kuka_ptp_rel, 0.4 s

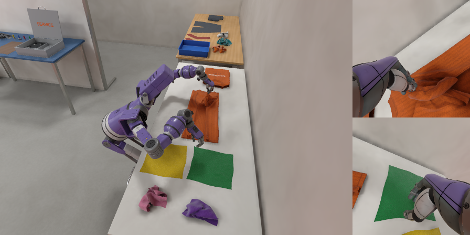R joints 144 56 -83 119 -111 103 -94, 534 -235 923, 0 0 -100, 87 -50 0, 30, tips 15 24 124, 21 69 125, 4 70 125, -12 70 121. L joints 129 71 -70 87 81 -75 13, 600 410 901, -2 0 -100, -100 5 2, 0, tips 14 -46 125, 22 -49 125, 4 -49 127, -13 -47 121. Torso joints 221. Base. Camera 514 -1187 1956, -10 75 -66, 99 14 2

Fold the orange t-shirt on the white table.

R: GRIP(30.1)
L: PTP_REL {A1 -4.20, A2 11.33, A3 1.15, A4 13.08, A5 -0.79, A6 11.01, A7 3.72}
